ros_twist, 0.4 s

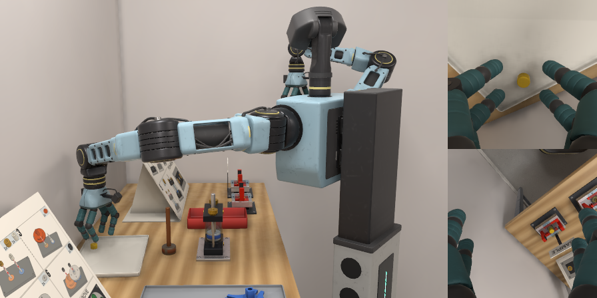R 331 -339 343, 0 0 -100, 0 100 0, 112, tips 19 -66 131, 19 66 131, -19 66 131, -19 -66 131. L 475 464 53, -1 -1 -100, -15 99 -1, 39, tips 18 28 131, 19 -28 131, -19 -28 131, -19 28 131. Base. Camera -569 1173 522, 63 -76 -19, -77 -64 -1

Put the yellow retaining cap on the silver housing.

right_twist: {linear: {x: 0.000, y: 0.000, z: 0.000}, angular: {x: 0.00, y: 0.00, z: 0.00}}
right_gripper: {position: 0.112}
right_thumb: {thumb_x: 0.000, thumb_y: 0.000, thumb_z: 0.000}
right_index: {index_x: 0.000, index_y: 0.000, index_z: 0.000}
right_middle: {middle_x: 0.000, middle_y: 0.000, middle_z: 0.000}
right_ring: {ring_x: 0.000, ring_y: 0.000, ring_z: 0.000}
left_twist: {linear: {x: 0.000, y: -0.001, z: -0.009}, angular: {x: 0.01, y: -0.01, z: 0.01}}
left_gripper: {position: 0.039}
left_thumb: {thumb_x: 0.000, thumb_y: 0.000, thumb_z: 0.000}
left_index: {index_x: 0.000, index_y: 0.000, index_z: 0.000}
left_middle: {middle_x: 0.000, middle_y: 0.000, middle_z: 0.000}
left_ring: {ring_x: 0.000, ring_y: 0.000, ring_z: 0.000}
cmd_vel: {linear: {x: 0.000, y: 0.000}, angular: {z: 0.000}}
